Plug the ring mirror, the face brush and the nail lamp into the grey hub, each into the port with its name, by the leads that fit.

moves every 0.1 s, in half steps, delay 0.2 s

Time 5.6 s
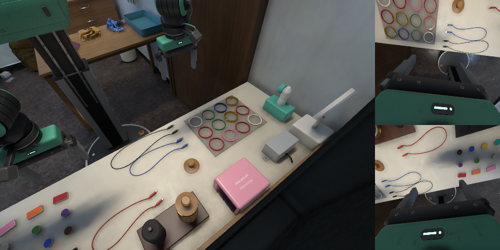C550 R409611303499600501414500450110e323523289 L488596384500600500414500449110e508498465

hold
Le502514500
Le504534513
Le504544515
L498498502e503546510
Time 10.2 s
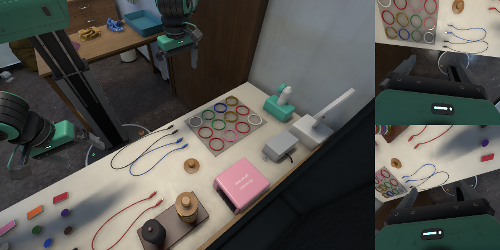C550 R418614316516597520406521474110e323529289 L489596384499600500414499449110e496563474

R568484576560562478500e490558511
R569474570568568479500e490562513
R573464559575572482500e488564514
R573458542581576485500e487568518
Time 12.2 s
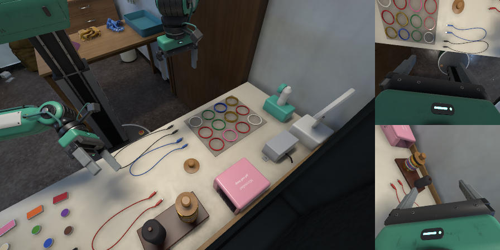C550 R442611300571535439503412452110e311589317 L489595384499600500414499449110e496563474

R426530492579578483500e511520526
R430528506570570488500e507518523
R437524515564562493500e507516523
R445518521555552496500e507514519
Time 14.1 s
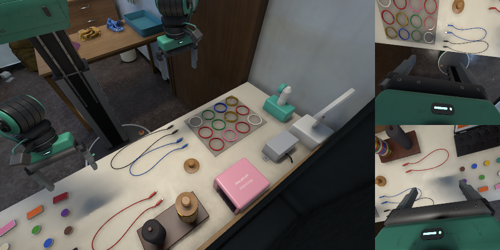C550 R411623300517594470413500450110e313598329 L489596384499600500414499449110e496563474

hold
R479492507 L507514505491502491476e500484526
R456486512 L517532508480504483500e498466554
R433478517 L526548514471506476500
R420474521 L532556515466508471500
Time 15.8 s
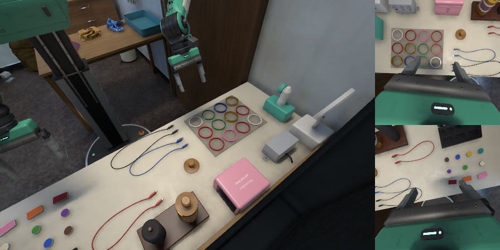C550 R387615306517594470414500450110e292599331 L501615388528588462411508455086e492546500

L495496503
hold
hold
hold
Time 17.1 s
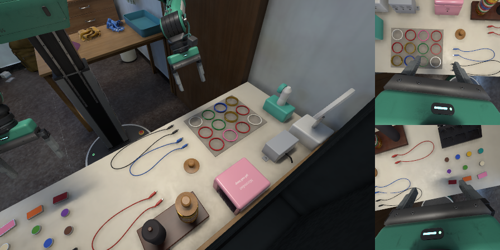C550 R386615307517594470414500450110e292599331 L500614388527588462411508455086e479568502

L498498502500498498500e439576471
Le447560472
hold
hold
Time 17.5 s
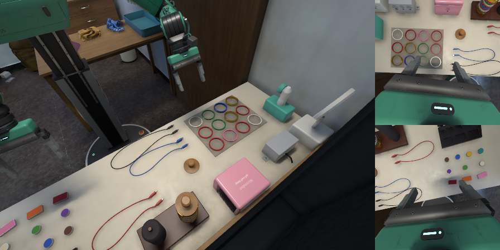C550 R387615306517594470414500450110e292599331 L500614388528588462411508455086e466585498

hold
hold
B504502502
B511507506
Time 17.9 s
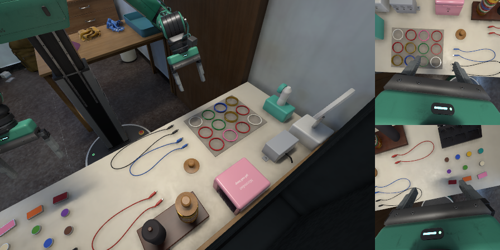C550 R386615306517594470414500450110e292599331 L500614388528588462411509454086e462588497

B521513510
B531518515
B540523519
B547528523
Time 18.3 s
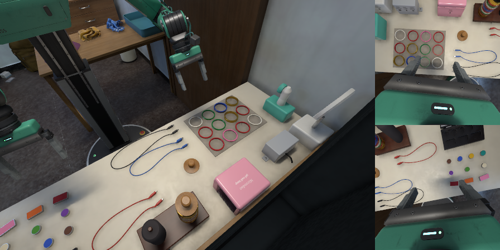C550 R392615305518594470414500448110e298599328 L504614388529588462412509453086e466588496

B552531526
B556534528
B558535529
B559536529
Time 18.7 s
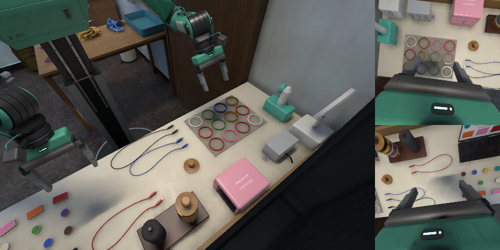C550 R420615297520594472418500443110e324599314 L527614387531588464415509447086e481588493

B558535529
B555534528
B551531526
B545527523
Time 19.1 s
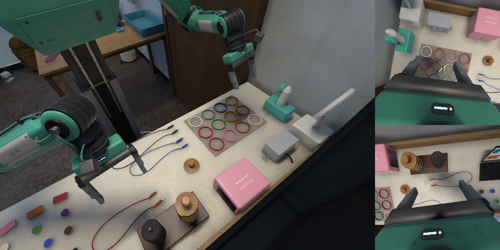C550 R457615291522594474423500436110e359599300 L556614390534588467420509440086e501588491

B538523519
B530518515
B521512510
B511506505
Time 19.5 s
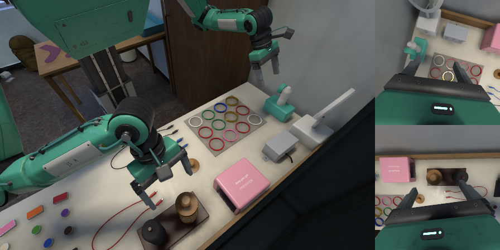C550 R487615288523594475427500431110e388599290 L578615394536588469424508435086e516588491

hold
hold
hold
hold
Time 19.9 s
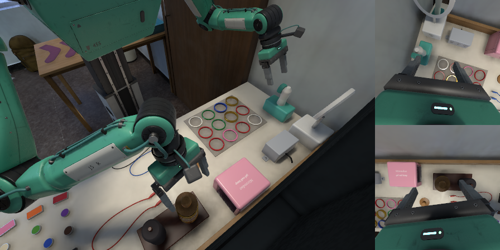C550 R495615287524594476429500430110e397599288 L585614395537588470426508434086e521588491

hold
hold
hold
hold
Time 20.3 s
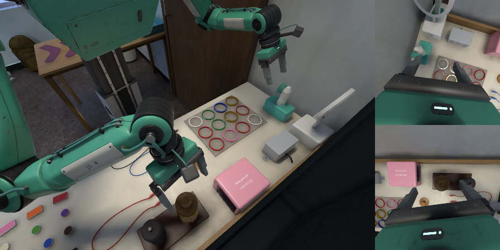C550 R495615287524594475429500430110e397599288 L584614395537588470426509434086e521588490

hold
hold
R514502502 L512508516498504502500
R530506504 L526518534496506501500
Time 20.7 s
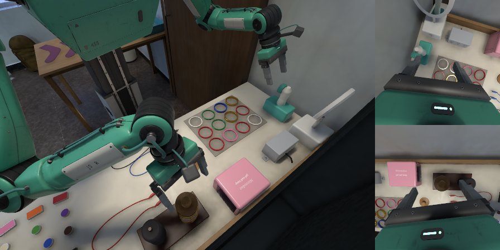C550 R495615287524594475429500430110e397599288 L584614395537588470426509434086e521588490

R544510506 L537528552494510503500
R551514509 L540530558494512503500
R557514510500498500500 L537526554494510503500
R555512508 L528520542496506501500
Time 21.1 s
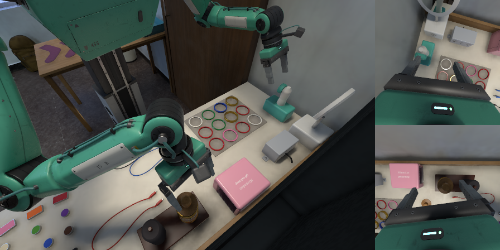C550 R500617288524594475429500430110e402600289 L589618401534588466423506437086e519585495

R546510504 L518514529498504502500
R534508503 L513514520498504500500
R524506503 L511526520498504500500
R518502502 L513544524498504502500
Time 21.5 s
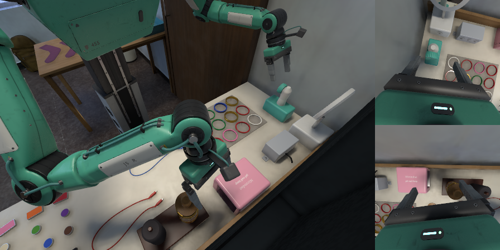C550 R512620289524594476429500429110e412599291 L596623410530587461419502441086e517581500

R518502502 L511564520498504502500
R522506503 L508576513
R526512504500498498500 L503580505
R528518504 L500574502
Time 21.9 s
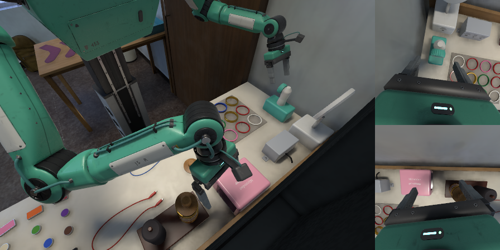C550 R517621290524594476429500429110e417599292 L600632414528587459417500444086e516582500

R518520502 L496558499
R506518501 L496540499e492520483
R496512499 L496520499
hold
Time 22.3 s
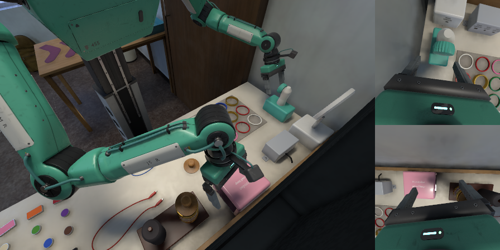C550 R523625290525594476430500429110e421599294 L600648415528587459417500444086e514586497

hold
hold
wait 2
L500496500
hold
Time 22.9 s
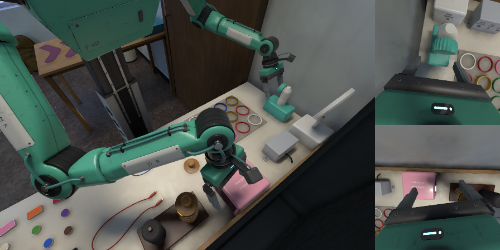C550 R523627290525594476430500429110e420599294 L600651415528587459417500444086e513588496

hold
hold
L496516499
L494534499
L494544499
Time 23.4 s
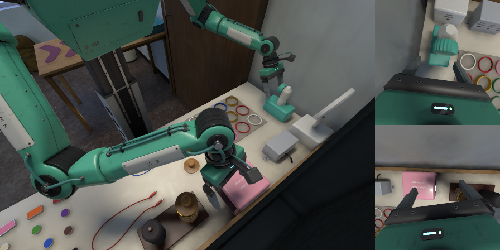C550 R523626290525594476430500429110e420599294 L600651415528587459417500444086e514588495

L496540499
L496536501
L496528501
L498514500
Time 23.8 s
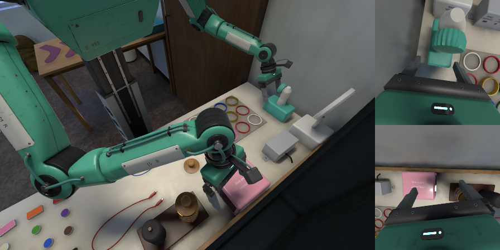C550 R523627290525594476430500429110e420599294 L600659415528587459417500444086e513590493

L498504500
hold
hold
L498496500500500500472
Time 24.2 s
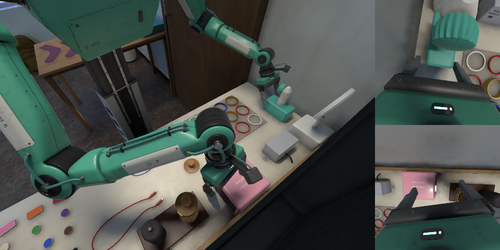C550 R523626290525594476430500429110e420599294 L600663415528587459417500444086e512591492

hold
hold
hold
L497496504
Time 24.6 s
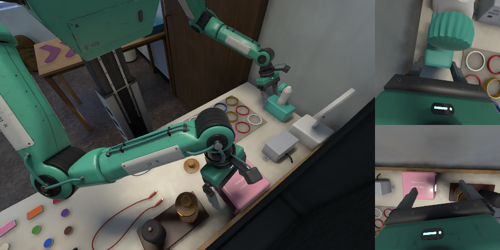C550 R523626290525594476430500429110e420599294 L600663415528587459417500444068e512591492

L492496515
L482496528
L477496535
L475496535
L475496533
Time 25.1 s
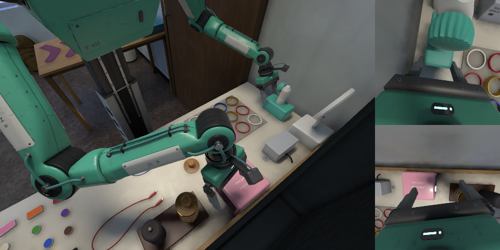C550 R523627290525594476430500429110e420599294 L599663416528587459417500444068e511590494

L480496529
R498498500 L487496518
hold
hold
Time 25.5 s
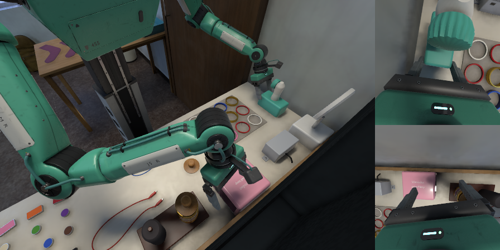C550 R523626290525594476430500429110e420599294 L594663424528587459417500444068e507587499

hold
R496498501500500500460 L498496500498500500518
R496498501500500500460
R498498500500500500460
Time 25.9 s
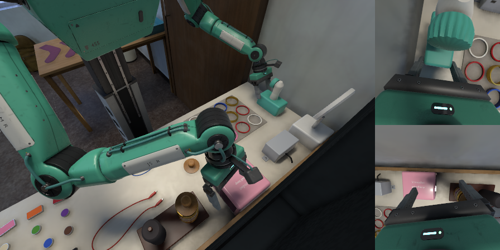C550 R523626290525594476430500429110e420599294 L594663425528587459417500444071e506587499

R498498500500500500460
R498498500500500500460
R496498499500500500476
hold
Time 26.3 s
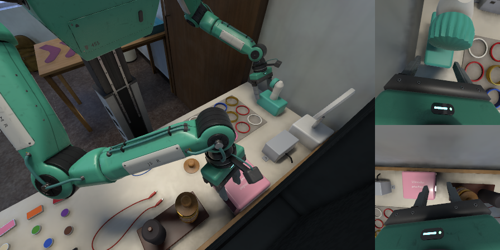C550 R523626290525594476430500429038e420599294 L594663425528587459417500444086e507587499

hold
R495502507500496500500 L496484499
R489506519500492502500 L496460499e499492508
R484510530502486502500 L498428500501500496500e498482518
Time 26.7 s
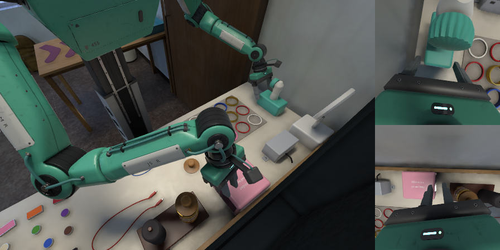C550 R523626290525594476430500429024e420599294 L594663425528587459417500444086e507587499

R480512540503480505500 L498404502499500494500e494472527
R475516549503476505500 L498384500497500490500e494468531
R472520559503472506500 L498374498496500487500e492468531
R469522564503470506500 L490374484495502489500e494472525
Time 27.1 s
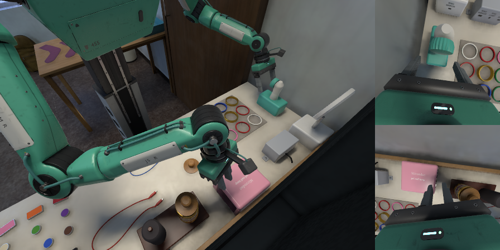C550 R520629297525595480439499421024e418600295 L594647425531585458417502444086e505583503

R468524568503468506500 L473382464494502497500
R466524568503468508500 L452410437490504511500
R466524568503466508500 L431446414488506525500
R466526568503466508500e490504501 L419474398487506535500
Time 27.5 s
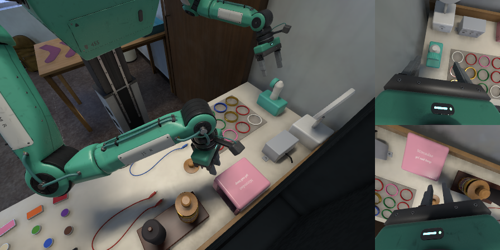C550 R514634311524596488458499409024e414602296 L591622420534582455417503444086e504577509

R466526570503466508500 L412490393489506539500
R466524568503468508500 L410496393488506541500
R466524570503468508500 L410498393486508540500
R466524568501466508500 L410498393486508540500e531548436
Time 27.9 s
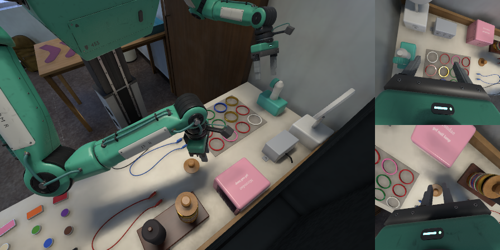C550 R507639326520598494481498402024e411603297 L574617399512584447417479448086e512579504

R466522568501466508500 L410496391484508540500e522556426
R466522568501466508500 L412496391483508538500e513556421
R464524568499466508500 L412494391483510538500e505556418
R464524568499468508500 L412494391481510538500e496556415
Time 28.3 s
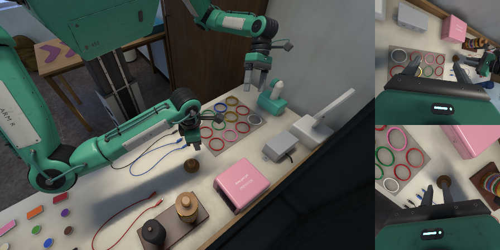C550 R501645340515599499506499400024e411604299 L556617376485578439425451456086e519589492

R465524566499468508500 L412492391479510537500e488556412
R467524564499468508500 L412492393479510535500e480554408
R467524562497468508500 L414490393479510535500e475550406
R470526556497470508500 L418496396483510536500e471544407
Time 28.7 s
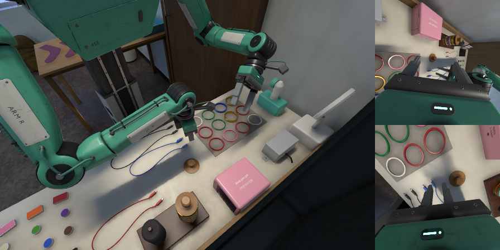C550 R494650354509600501529499404024e412606302 L538616354462562431439427469086e518600475

R473526551499472508500 L423506402487508535500
R478526539499474506500 L436526422498506530500
R487528524499478504500 L458554452515502524500
R492526513499484504500 L479566479524500515500
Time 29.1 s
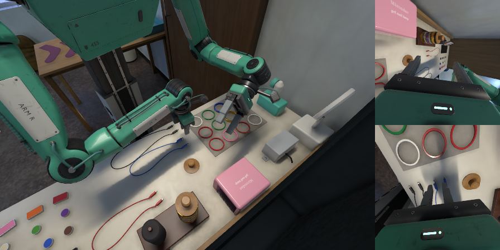C550 R489655365504600501547499412024e415607306 L523616335445544429456413480086e512609456

R495522505497488504500 L491558495523500507500
R498514502 L496538501516500502500
R498506500500498500500 L497516504508500501500
hold
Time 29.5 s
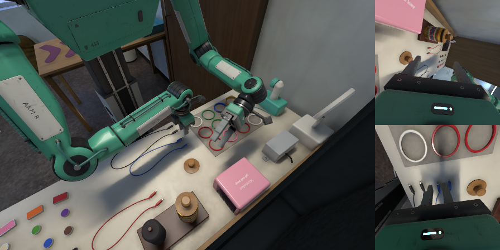C550 R487661368500600500559499419024e417607308 L517629328439546436467411468086e511611448

hold
L498498500
hold
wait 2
R487518494500498500500
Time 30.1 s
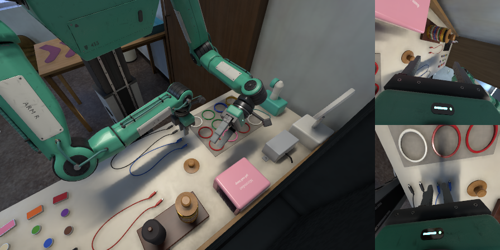C550 R487662368500600500559500419024e417607308 L517630328438547437467412466086e512611447

R477538489
R479550489
R489546494
R494536497
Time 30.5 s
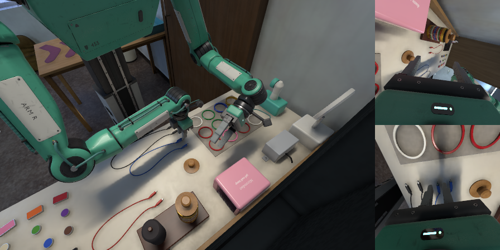C550 R485667367500600500560500420024e415607307 L517630328438547437467412466086e512611447

R496524499
R498512500
hold
hold
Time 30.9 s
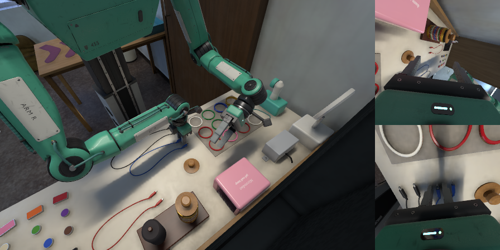C550 R484674366500600500560500420024e413608308 L517630328438547437467412466086e512611447

hold
R498498500500498500476
hold
R498498500500500500500
hold
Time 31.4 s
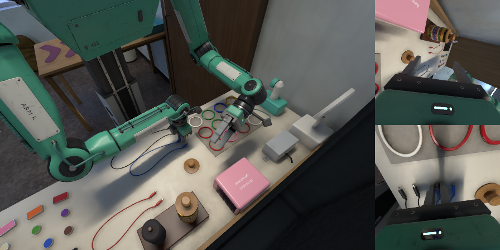C550 R484674366500600500560500420008e413608308 L517630328438547437467412466086e512611447

R498486502
R498462502
R503436494502510500500
R506420483507526505500e502492482
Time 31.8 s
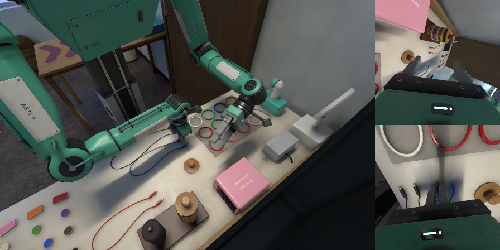C550 R484672366500600500560500420008e413608308 L517630328438547437467412466086e512611447

R509422461513540506500
R511436439517550506500
R509452420520556505500
R506462410520558503500
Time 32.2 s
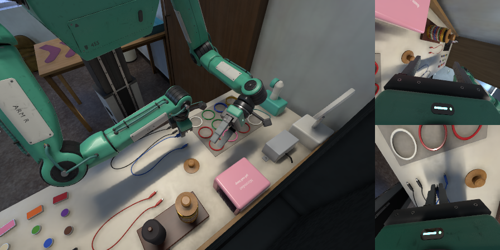C550 R486657360498600507542507410008e412606304 L518630328438547437467412466086e512611447

R509466406520556501500
R517468409520556501500
R530468417518556499500
R542470427518558499500
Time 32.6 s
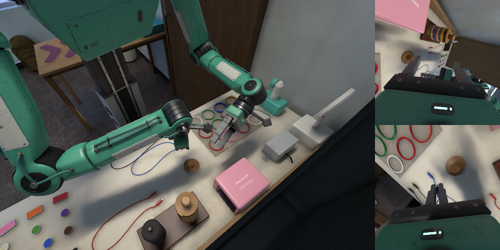C550 R488649342502598522502522402008e402605298 L517630328439547437467412466086e512611447

R561466440519558495500
R577464452519556493500
R584466461515552492500
R579470469513548492500
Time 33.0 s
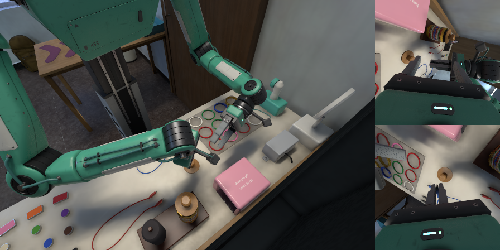C550 R497643328513594531468534412008e399605298 L517630328439547437467412466086e512611447

R566474477511538493500
R546480486507528495500
R529488492505516495500
hold
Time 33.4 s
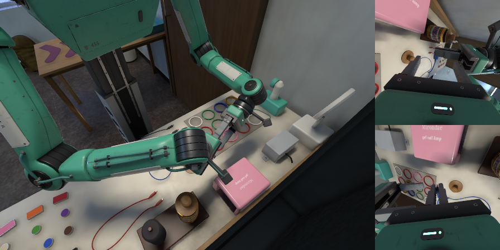C550 R514637320530589534441545433008e406606302 L517630328439547437467412466086e512611447

R500498500500502498500
hold
hold
hold
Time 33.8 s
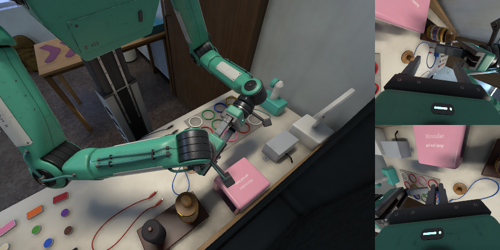C550 R517636320533588534439547437008e408607303 L517630328439547437467412466086e512611447

hold
hold
R500498502
hold
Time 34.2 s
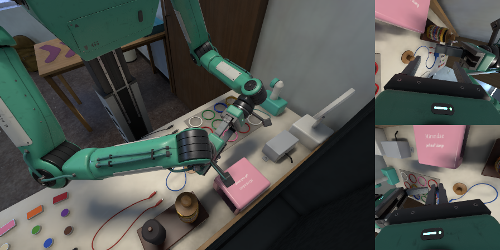C550 R517636320533588534439547437008e408607303 L517630328439547437467412466086e512611447

hold
hold
hold
hold
